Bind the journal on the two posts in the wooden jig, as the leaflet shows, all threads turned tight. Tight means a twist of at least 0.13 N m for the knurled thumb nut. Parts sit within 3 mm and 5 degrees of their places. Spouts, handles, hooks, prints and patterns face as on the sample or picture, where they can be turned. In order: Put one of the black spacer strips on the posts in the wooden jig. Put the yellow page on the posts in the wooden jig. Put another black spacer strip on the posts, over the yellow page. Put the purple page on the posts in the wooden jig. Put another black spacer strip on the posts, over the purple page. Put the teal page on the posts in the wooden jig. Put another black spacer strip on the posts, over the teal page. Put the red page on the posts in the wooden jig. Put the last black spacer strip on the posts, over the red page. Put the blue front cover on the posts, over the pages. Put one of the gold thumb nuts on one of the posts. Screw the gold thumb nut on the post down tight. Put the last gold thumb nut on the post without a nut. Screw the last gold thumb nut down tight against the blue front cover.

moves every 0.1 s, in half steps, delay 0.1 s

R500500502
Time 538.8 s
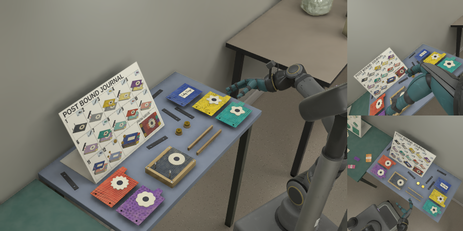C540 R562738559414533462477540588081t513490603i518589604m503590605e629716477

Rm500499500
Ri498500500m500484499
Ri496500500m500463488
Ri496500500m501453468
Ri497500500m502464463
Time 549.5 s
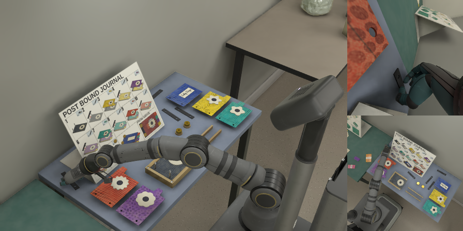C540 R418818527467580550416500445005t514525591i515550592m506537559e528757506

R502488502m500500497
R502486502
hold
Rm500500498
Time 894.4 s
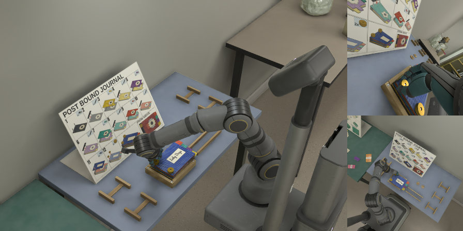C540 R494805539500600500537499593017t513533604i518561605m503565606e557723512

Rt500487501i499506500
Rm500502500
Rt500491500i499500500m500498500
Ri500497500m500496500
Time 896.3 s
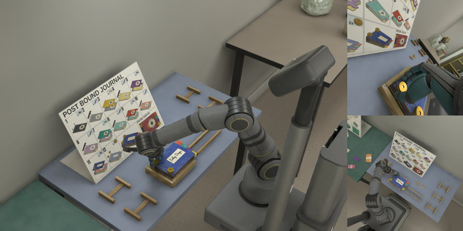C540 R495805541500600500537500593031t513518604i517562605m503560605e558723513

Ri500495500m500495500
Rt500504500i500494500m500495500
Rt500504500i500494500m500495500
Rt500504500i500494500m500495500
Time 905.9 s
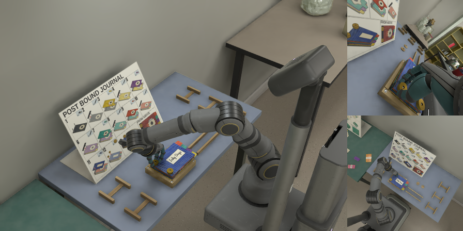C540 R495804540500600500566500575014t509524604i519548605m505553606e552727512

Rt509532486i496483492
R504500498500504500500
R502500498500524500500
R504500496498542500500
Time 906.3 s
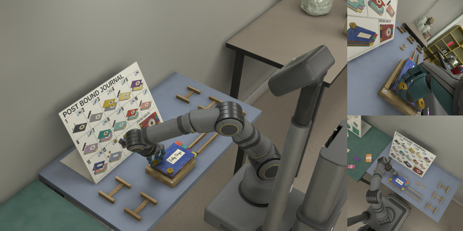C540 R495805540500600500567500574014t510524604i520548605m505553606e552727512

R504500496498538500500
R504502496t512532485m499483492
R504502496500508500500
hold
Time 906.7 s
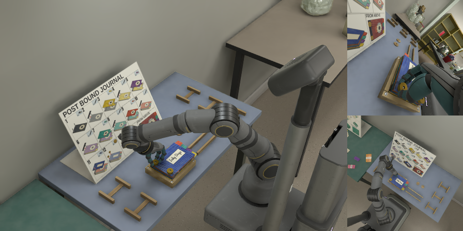C540 R495804540500600500580500560014t507524604i519547605m505553606e549730513

Rt515532485
R504502494498506500500
R504502494498522500500
R504502494498536500500t516533484m499482491
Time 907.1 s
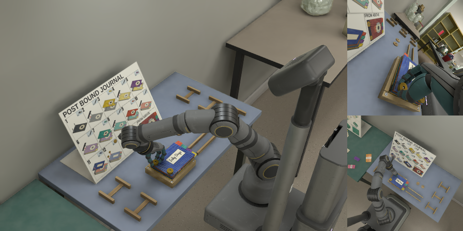C540 R495804541500600501580500559014t508524604i519547605m505553606e548730513

R504502494500534500500
hold
hold
hold
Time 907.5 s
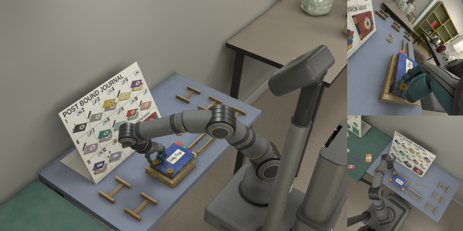C540 R495804540500600501589500545014t509524604i519548605m506553606e546732514

R502502494498526500500t516533484
R502502494498544500500
R502502496498542500500
R502502494t511532484i498482491m499480490
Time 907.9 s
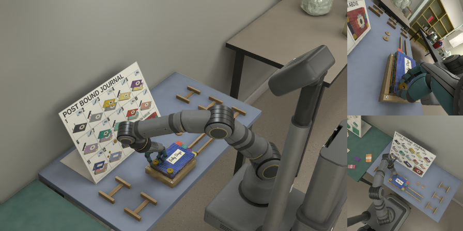C540 R495804541500600501594500534012t515525604i519547604m506553605e545733515

Rt494519490m499489496
Rt491509496
R496504496m501492498
Ri500491496
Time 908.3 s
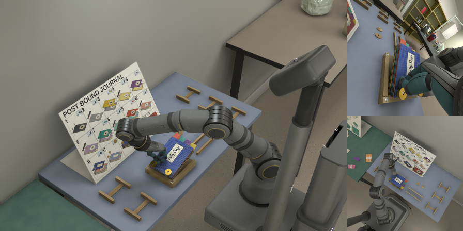C540 R496804540500600500597500525000t524548595i516537600m504544602e544734515

R496504498
R498504500t492507497i500490495m500492497
R498504502t492508496m500491496
R500502504t492509496
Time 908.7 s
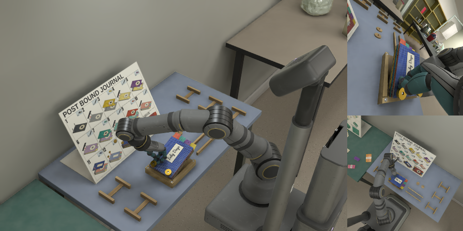C540 R496804540500600500597500524000t526547596i517536601m504543603e544734515

R500502504i499490495m500491496
R500502506t492510495
R500502506m500491496
R500502508t492511494i499489494m499491496
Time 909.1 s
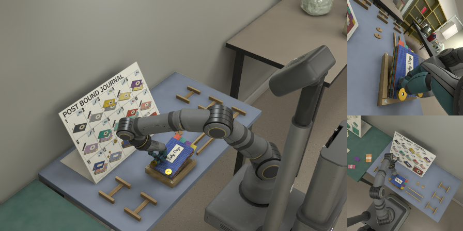C540 R497804541500600500597500525000t525547597i517536601m505542603e544733516

R502502508m499491496
hold
R500502506t492512493i499488493
hold
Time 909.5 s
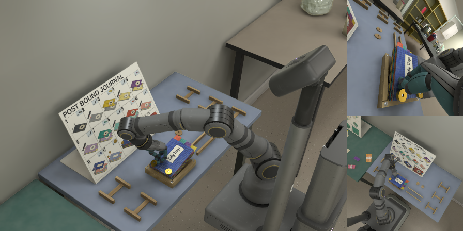C540 R497804542500600500597500525000t525547597i517536601m502540603e545733516

Rm502493496
hold
hold
R498500504t492512493m501492496
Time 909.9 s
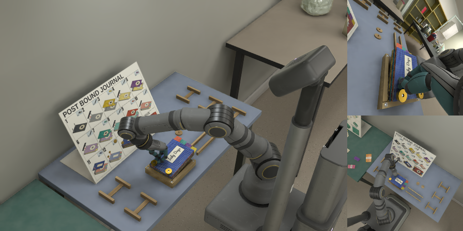C540 R498804542500600500597500525000t525547597i517536601m503540603e545733516

R500502506
R502502506t491507497i499492496m500495497
R502502508t490499502i499497498m501498499
R502502508t490492506i499502500m501501501
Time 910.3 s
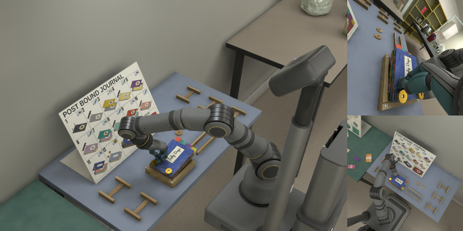C540 R498804542500600500597500525000t525547597i517536602m503538603e545732516

R502502508t489487507i500507501m501502502
R502500508
R504500508t491488505i500505502
R504500510
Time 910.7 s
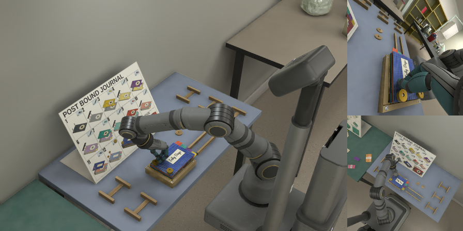C540 R498805543500600500597500525000t525543601i516537601m504541605e545732516

R506500508t491491503i499504502
hold
Rt492491503i499504502
Rt493491503i499504502
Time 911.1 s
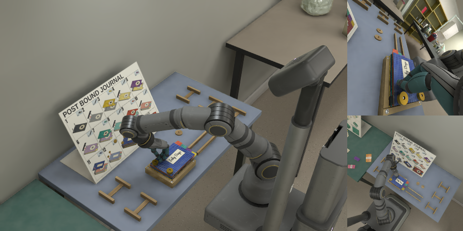C540 R499805545500600500597500525000t524542602i516539602m504541605e546732517

Rt493490503
Rt493490502i499504502
R502496500500496500500t494490502
R504490498500490500500i498505501
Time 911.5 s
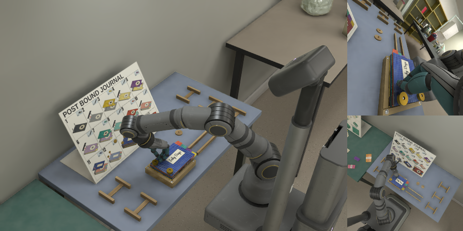C540 R499805545500600500597500525000t523540601i515539603m504541605e546732517

R510484490500478500500i498505502
R517478477500468500500
R527478461500460500500t497490503i498506502m500501500
R534482447500454500500t496485503i498511502m500508501
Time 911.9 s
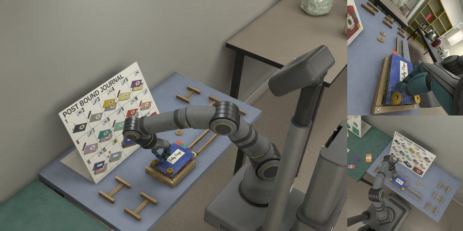C540 R501802542500600500593500538000t521535603i514543604m504541605e549729515

R540490441500452500500t496483502i498519502m500515501
R538496443500452500500t496484501i499522501m500517500
R531498457500440500500t496489500m500513499
R517500475500412500500t497495500
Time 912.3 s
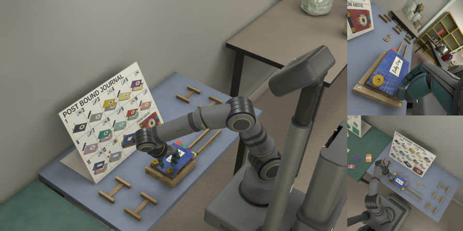C540 R508800532500600500578500563029t517517605i513560606m503558606e559722512

R508500492500386500500t498499500
R502500500500370500500
R500498502500366500500
R500498502500364500500t499501500
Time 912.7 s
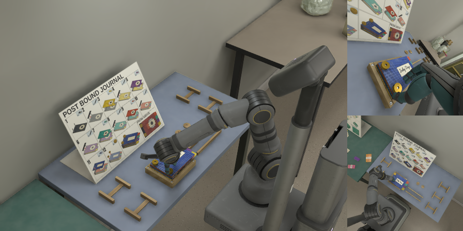C540 R509800530499600500520500598037t514515605i513566605m503563605e572717514

R500498500500364500500
R500500500500364500500
R500500500500366500500
R502500502500364500500e588514557
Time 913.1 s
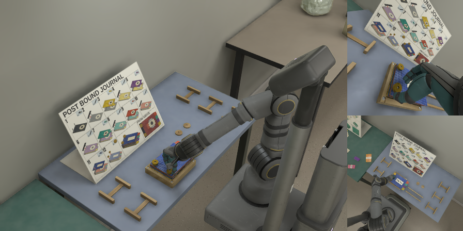C540 R509800530500600500450500586036t514515605i513566605m503563605e591714522

R500498502500366500500
R500496502500370502500t499501500
R496494504500372502500e531554651
R498496504502370502500
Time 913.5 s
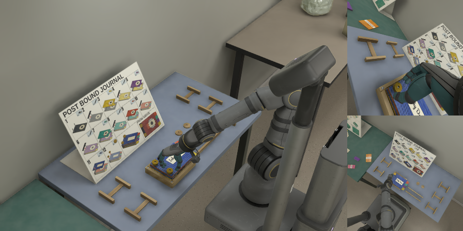C540 R509800529500600500401500514036t513516605i513566605m503563605e604717534

R500504504502366500500e483634713
R500510502500364498500
R500510500500362498500
R500508500500362498500
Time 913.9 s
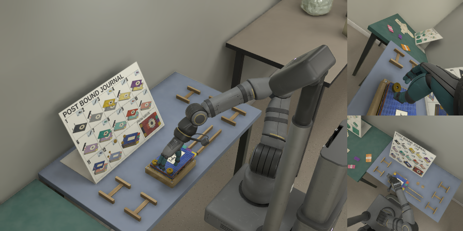C540 R509800530500600500421500438035t513516605i513566605m503563605e603736568

R500506500500372500500e396584550
R500510500500398500500
R500514500500430500500e438514502
R502516500500456500500e460498495
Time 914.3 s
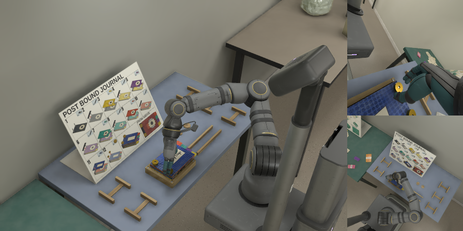C540 R509801530500600500477500403035t513516605i513566605m503563605e587754580

R500514500500472500500e476492495
R500510500
hold
hold
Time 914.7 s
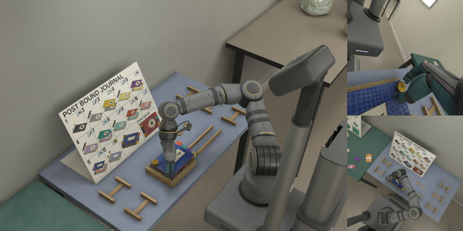C540 R509804530500600499498499400035t513516605i513566605m503563605e581754580

hold
R502502502t500501500m500498500
R504504504t500504500i500501500m500496500
Rt500506500i500501500m500495500
Ri500500499m501495500
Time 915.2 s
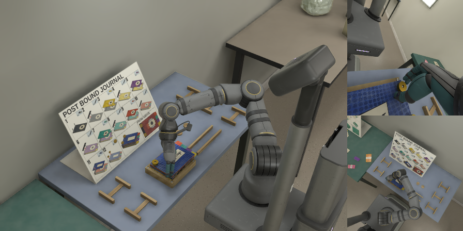C540 R509804530500600500498500400032t513518605i513566605m503561605e581754580

Rt500505500i499500500m501494500
Rt500505500m500494500
Rt500505499i500506500m500494499
Rt500505499m500500499
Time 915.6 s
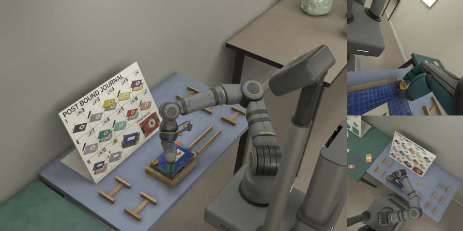C540 R510805530500600500498500400024t513524605i513566605m503556606e581754580

Rt500506498i501499499m501496498
Rt501518494i501487498m501492497
Rt503528487i501479495m501487495
Rt504530485i501480495m500486494
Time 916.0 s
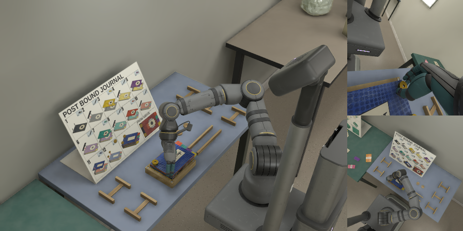C540 R510805530500600500498500400022t513526604i514566605m503556605e581754580

Rt503529486m500485494
Rt503528486i501488497
hold
Rm502485494
Ri502488497
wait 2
R500498498500514500500
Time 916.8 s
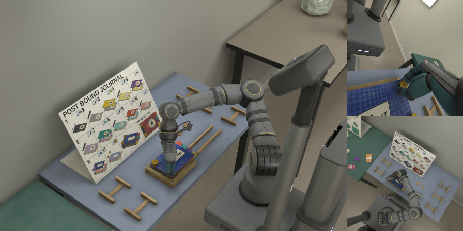C540 R510805530500600500499500400015t514529604i516556603m504556606e581754580

R500498500500526500500
R498498500500536500500
R498500500500538500500
R498500500500538500500
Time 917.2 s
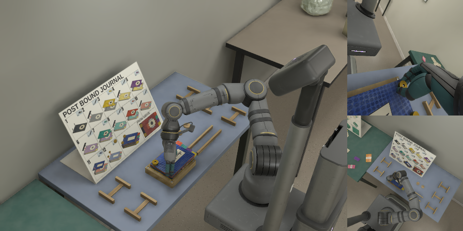C540 R510805530500600500489500401015t513528604i517556604m504557606e584753580

R498500502500536500500
R498500502500526500500
hold
Rt508528486i499487496m499484493
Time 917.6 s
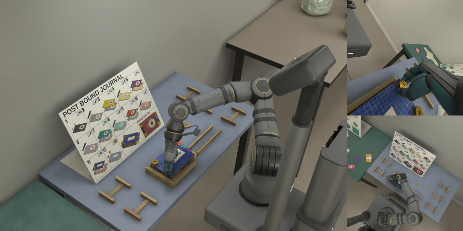C540 R509805530500600500466500406015t510529604i517557604m505556606e590749578

hold
hold
R496500500500512500500
R496500502500524500500
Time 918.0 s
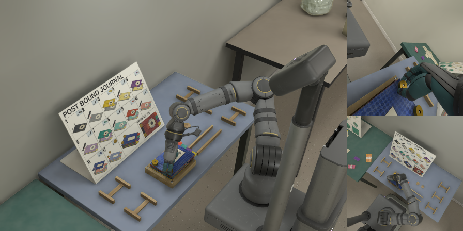C540 R509805530500600500465500406015t511529604i517557604m502555605e590749578

R498500502500532500500
R498500502502534500500t510528486
R496500502502524500500
hold
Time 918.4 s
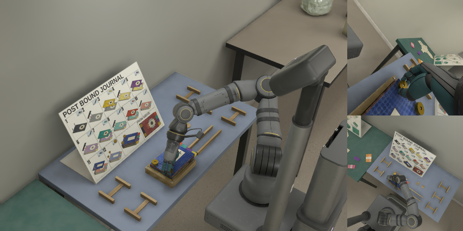C540 R510805530500600500451500413014t509529603i517556604m502555605e594745576

Rt512529485
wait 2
Rt507515494i499494498m501492497
Rt499500500i500499500m500499500
R496498504t500499500i500501500m500501500
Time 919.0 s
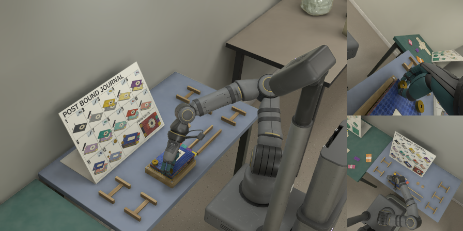C540 R509805530500600500447500415015t509528604i518556604m503555605e595744575

Rt501499500i500502500m500502500
Rt501499500i500503500m500503500
Rt500498500i500503500m500503500
Rt501489500i500511501m500508500
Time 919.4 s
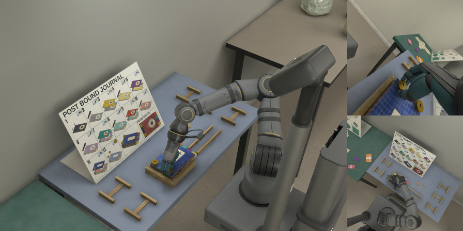C540 R509805530500600500446500416020t509526604i518558604m503557606e595744575

Rt503488500i500512501
Ri500508501
Ri500502500
Rt501498500i500498500
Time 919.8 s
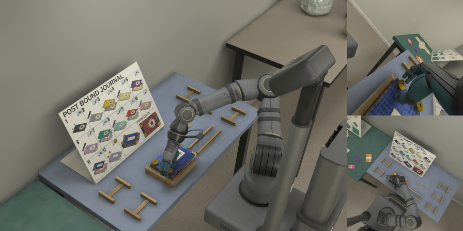C540 R509804530500600500446500416040t511515604i518569605m503565606e595744575

Ri500497500
Rt501499501i500497501m501501500
R500498500i500498500
R500496500
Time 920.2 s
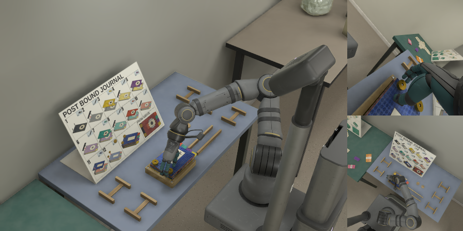C540 R509804530500600500446500416041t512513604i518567605m503565606e595744575

R500494500
R500484502500504500500t500495500i500505500m500505500
R500470502500508500500
R502454502500516500500
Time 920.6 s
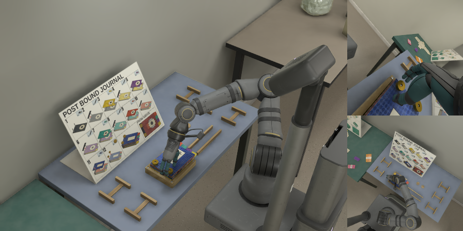C540 R509803530500600500445500417045t512511605i518568605m504568606e595743575

R504446502500526500500
R508444504498536500500
R514448508498542500500e553470462
R520452509500542500500e559474460
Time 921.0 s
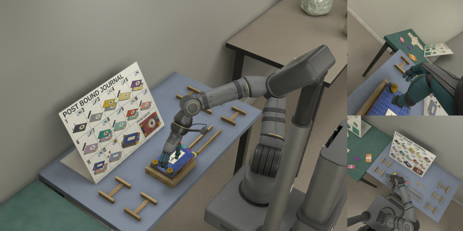C540 R510794531500600500432500427050t512508605i518571605m504571606e600738570

R526458513500542500500
R533464515500542500500
R537472519500542500500
R541480521500542500500
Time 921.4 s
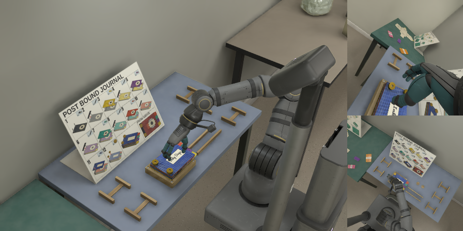C540 R514787533500600500417500444050t512508605i518571605m504571606e611734563

R545486523500542500500
R547490524500540500500
R547494524500534500500
R539496521500524498500
